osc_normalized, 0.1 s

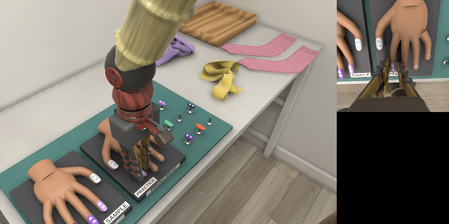R 535 -146 65, 0 0 -100, -39 -92 0, 19. Camera 358 181 586, 23 -69 -68, -94 -33 2

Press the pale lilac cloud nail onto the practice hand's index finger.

[-0.003, 0.000, 0.014, 0.000, 0.000, 0.000, 0.57]
